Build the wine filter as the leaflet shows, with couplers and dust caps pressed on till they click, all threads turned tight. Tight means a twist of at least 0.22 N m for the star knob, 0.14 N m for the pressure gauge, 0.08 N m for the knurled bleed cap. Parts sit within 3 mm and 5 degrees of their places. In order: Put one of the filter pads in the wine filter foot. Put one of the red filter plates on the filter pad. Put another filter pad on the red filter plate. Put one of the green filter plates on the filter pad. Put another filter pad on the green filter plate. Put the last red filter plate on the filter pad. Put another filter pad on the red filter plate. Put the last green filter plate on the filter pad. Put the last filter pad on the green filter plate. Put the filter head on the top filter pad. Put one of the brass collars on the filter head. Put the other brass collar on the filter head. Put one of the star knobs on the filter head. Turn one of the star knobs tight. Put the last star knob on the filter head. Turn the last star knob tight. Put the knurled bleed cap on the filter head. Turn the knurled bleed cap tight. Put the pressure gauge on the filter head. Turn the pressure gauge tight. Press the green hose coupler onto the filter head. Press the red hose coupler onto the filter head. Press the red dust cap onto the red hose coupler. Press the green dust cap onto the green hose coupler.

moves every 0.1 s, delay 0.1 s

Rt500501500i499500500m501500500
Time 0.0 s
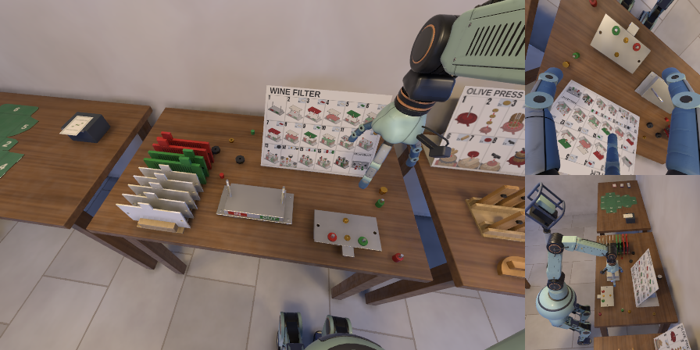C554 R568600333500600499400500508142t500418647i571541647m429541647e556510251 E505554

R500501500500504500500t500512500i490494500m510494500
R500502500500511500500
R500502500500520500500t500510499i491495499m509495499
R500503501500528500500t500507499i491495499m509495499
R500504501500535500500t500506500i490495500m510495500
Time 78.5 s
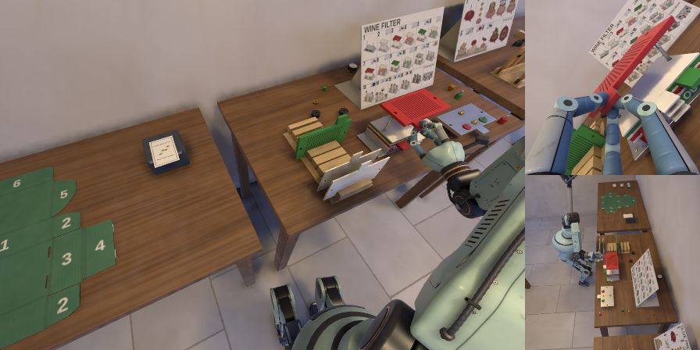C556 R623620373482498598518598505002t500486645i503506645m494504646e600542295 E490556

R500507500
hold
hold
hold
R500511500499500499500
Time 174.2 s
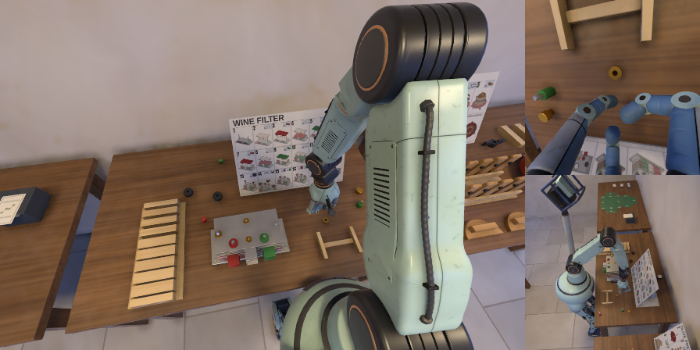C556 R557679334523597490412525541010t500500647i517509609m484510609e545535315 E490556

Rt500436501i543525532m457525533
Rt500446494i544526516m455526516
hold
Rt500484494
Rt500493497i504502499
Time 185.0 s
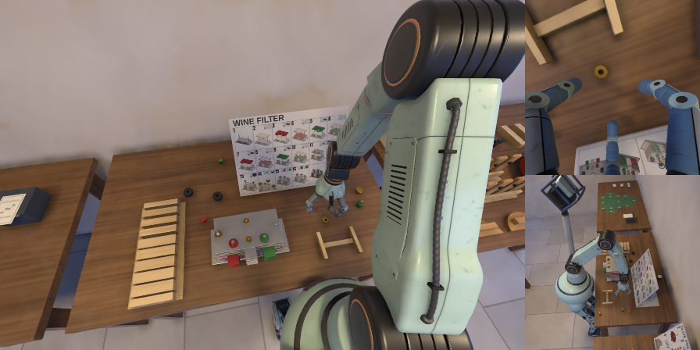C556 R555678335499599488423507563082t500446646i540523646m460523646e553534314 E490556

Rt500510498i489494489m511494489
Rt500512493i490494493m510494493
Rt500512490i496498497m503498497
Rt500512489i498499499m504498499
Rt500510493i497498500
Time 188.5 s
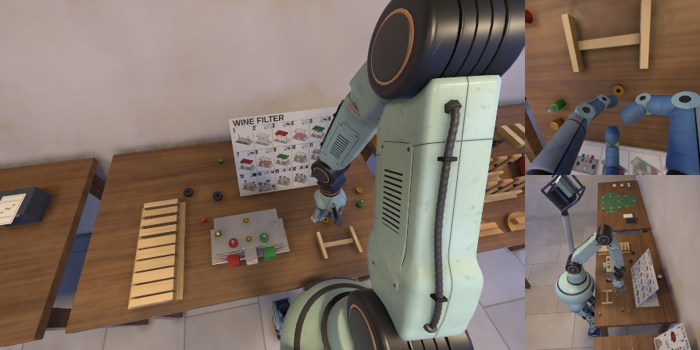C556 R559675325523597489412525541010t500500647i517509608m483509608e546530309 E490556

hold
hold
R501509499
R503518498
R503520499
R502517499
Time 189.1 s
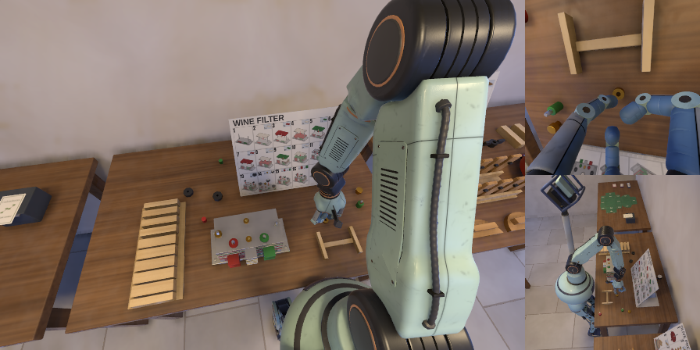C556 R560679324523597489412525541010t500500647i517509608m483509608e546533313 E490556

R501514499
R500512500
hold
hold
R500502500
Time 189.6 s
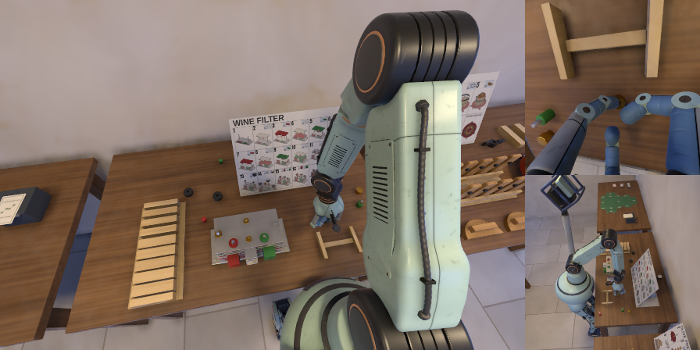C556 R560685324523597490412525541011t500502645i517509608m483509608e546538318 E490556

R500499501t500497502
R498499506t500497503
R496499512
R494500516
R494500519
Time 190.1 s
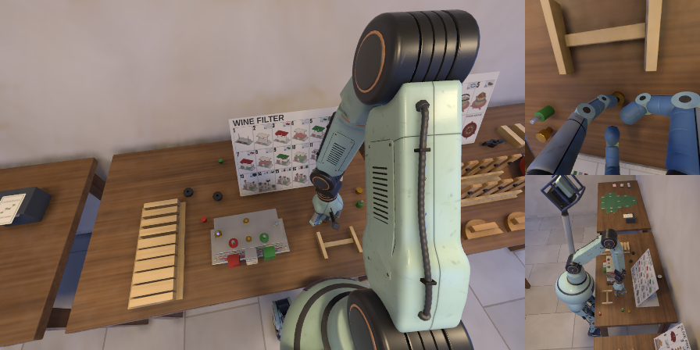C556 R559684327523597489412525541010t500499648i517509608m483509608e546538317 E490556

R495500517t500501499
R496501513
R497500507
hold
R500500500
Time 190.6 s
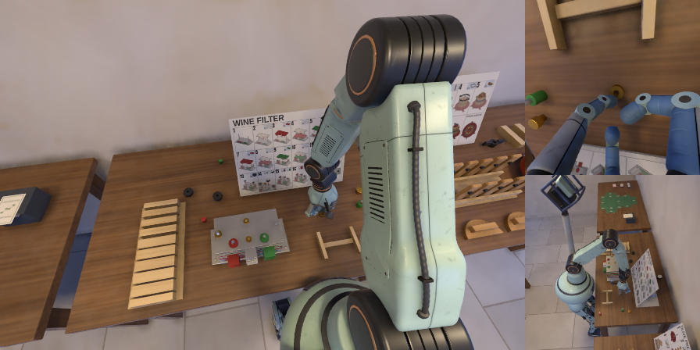C556 R557684334523597489412525541010t500500647i517509608m483509608e544539318 E490556

hold
R500499500
R500492500
R500486500
R500490500
hold
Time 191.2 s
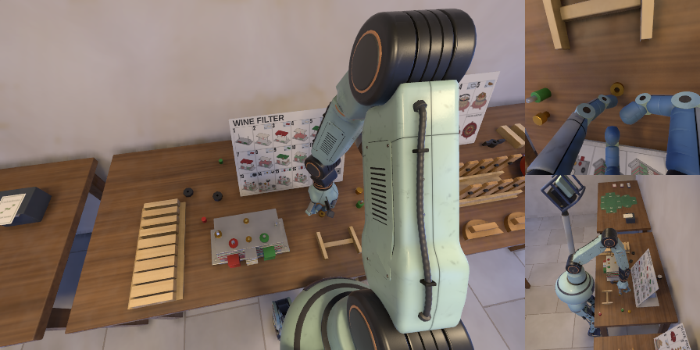C556 R557681334523597490412525541010t500500647i517509608m483509608e545537316 E490556

hold
Ri500500501m500500501
Rt500488504i503502511m497502511
Rt500464508i517510531m483510531
Rt500442506i540523537m460523537
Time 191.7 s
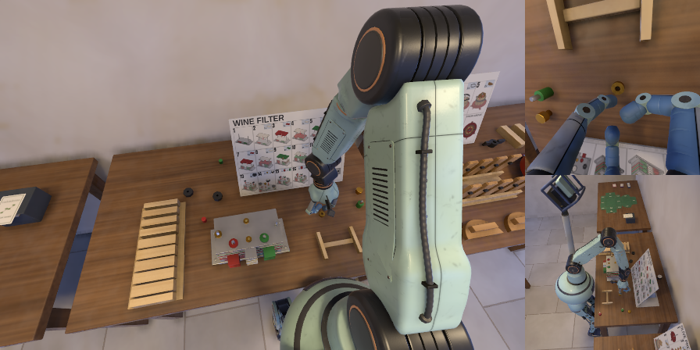C556 R557680334523597489412525541012t500497648i517510611m483510611e545536316 E490556

Rt500438497i548528525m452528525
Ri534520509m466520509
Ri515509500m485509500
Rt500489496i507504498m493504498
hold
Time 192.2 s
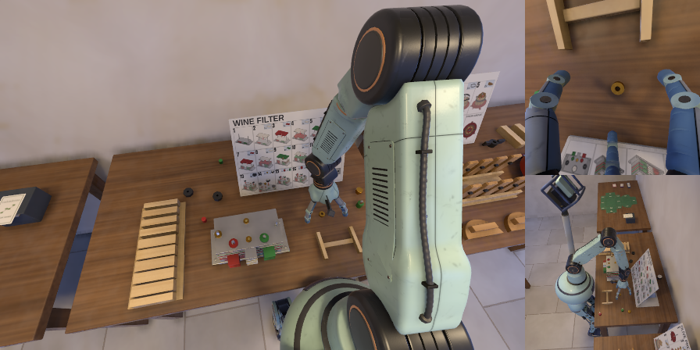C556 R557680334523597489412525541137t500425649i567539648m433539648e545536316 E490556

R501498500t500501498i497498499m503498499
R503489501500501500500t500513500i490494500m510494500
R505479503t500513500m510494500
R507474505501501501500t500510499i491495499m509495499
R509475506501502502500t500505499i491495499m509495499
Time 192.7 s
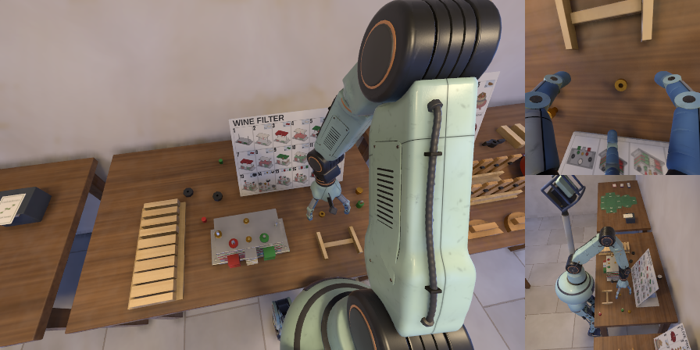C556 R558675335522597489413525542124t500431647i561535647m439535647e546533312 E490556

R510476507501502502500t500504500i491495500m510494500
R510477507501502502500t500505500i490494500m511494500
R510477507502502502500t500506500i489494500m511494500
R511475507502503502500t500508500i490494500m511494500
R510475506501503502500t500508500i490494498m511494496
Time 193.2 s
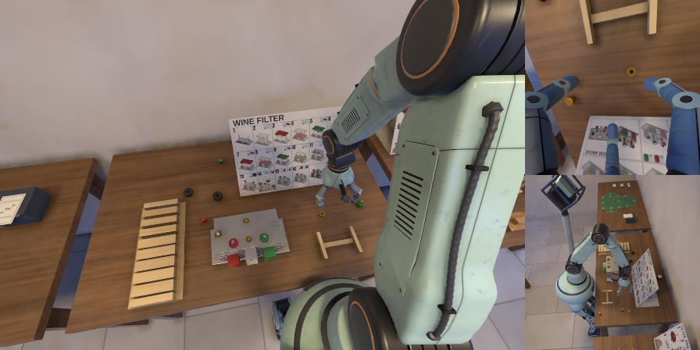C556 R563662339518598492413520546095t500440647i547527647m454526646e551524302 E490556

R510476506501502502500t500509500i490494493m510494492
R510476506502502502500t500508500i490494490m512493487
R510476505502503502500t500509499i489494488m510494490
R509476505501503502500t500512493i490494492m509494494
R508479505501503502500t500512490i495497496m503498498
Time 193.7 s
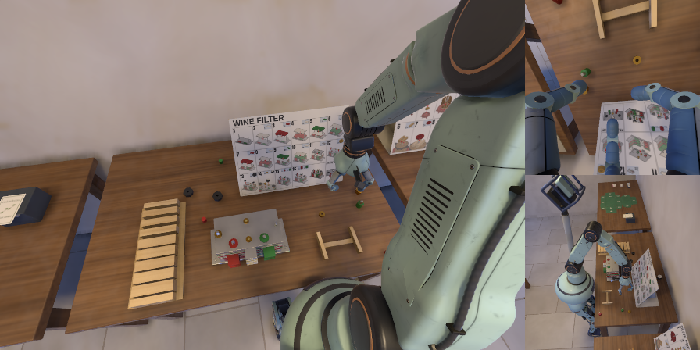C556 R568649342513599494415515551060t500453646i530517637m472516634e554518293 E490556

R505488503t500512488i497499499m504498499
R502496501t500511492i497498500m502499500
Rt500509496
Rt500500502i498499499m502499499
Rt500493503i499500500m501500500
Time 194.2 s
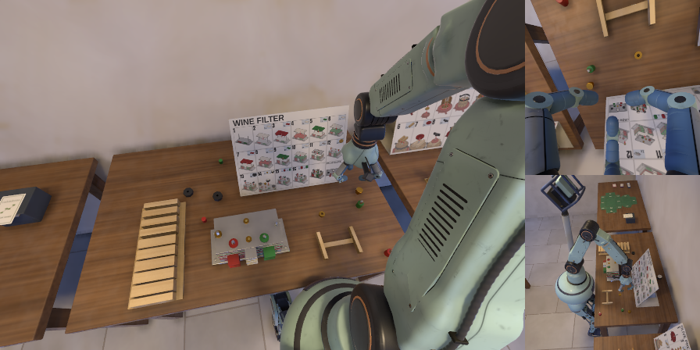C556 R570642343511599495416513553037t500472633i523513633m477513633e555516289 E490556

Rt500499499 B499502500
Rt500503497 B496508500
B492515500
Rt500504499 B489522500
Rt500503499i497498498m503498498 B486527499
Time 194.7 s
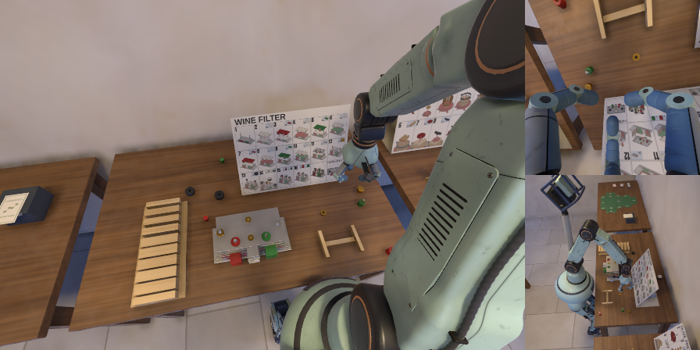C556 R570643343511599494416513553037t500472633i522513633m478513633e554516289 E490556

Rt500502500i500499500m499500500 B484531499
Rm499500500 B483532500
Ri501501501 B483532500
B484531499
B486528499
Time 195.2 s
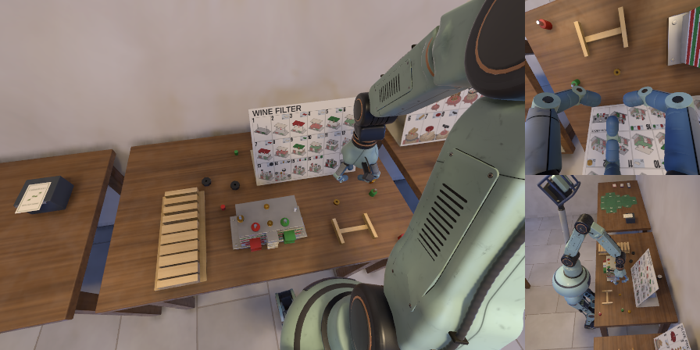C556 R570643343511599494416513553034t500474632i522512632m478512632e555516289 E490556

B489523500
R501501501 B492517500
B495510500
hold
hold
